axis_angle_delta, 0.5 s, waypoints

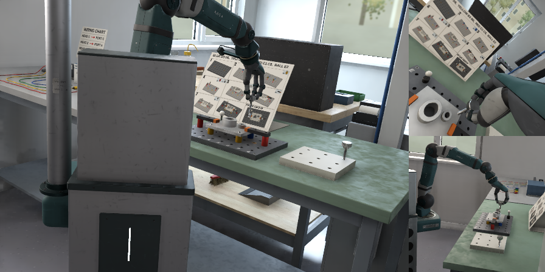R 420 -357 1024, 0 -1 -100, 69 -72 0, 22, tips 15 27 124, 21 65 125, 4 64 126. Base. Camera -976 -55 1272, 96 -10 -28, -8 -99 9

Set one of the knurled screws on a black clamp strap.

position: 7.1 11.4 -0.4; rotation: 0.01 0.02 1.00 15.4; gripper: 0.7; thumb: 0.1 1.5 -0.4; index: -0.1 -1.1 -0.3; middle: 0.0 -0.6 -0.2
base: 0.0 0.0 0.0
